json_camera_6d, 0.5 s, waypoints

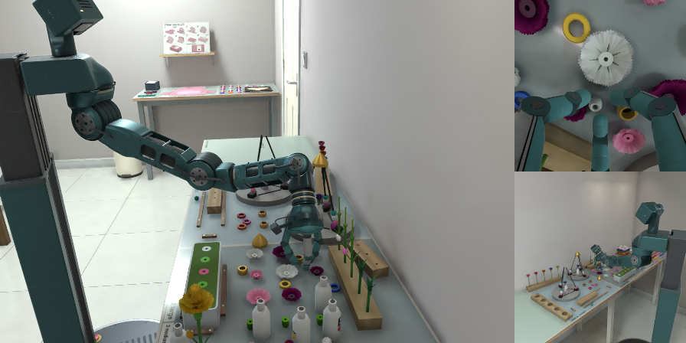R 120 232 1025, 2 95 31, -9 -31 95, 27, tips 0 -22 153, 19 11 152, -19 11 152. Base. Camera 620, -3 -93 -36
{"arm": {"position": [0.120, 0.232, 1.025], "rotation": [-0.996, 0.049, -0.081, -0.092, -0.306, 0.948], "gripper": 0.027, "thumb": [0.000, -0.022, 0.153], "index": [0.019, 0.011, 0.152], "middle": [-0.019, 0.011, 0.152]}, "base": [0.000, 0.000, 0.000]}

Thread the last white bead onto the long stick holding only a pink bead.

{"arm": {"position": [0.121, 0.231, 1.026], "rotation": [-0.995, 0.055, -0.081, -0.095, -0.357, 0.929], "gripper": 0.027, "thumb": [0.000, -0.022, 0.153], "index": [0.018, 0.011, 0.152], "middle": [-0.019, 0.011, 0.152]}, "base": [0.000, 0.000, 0.000]}
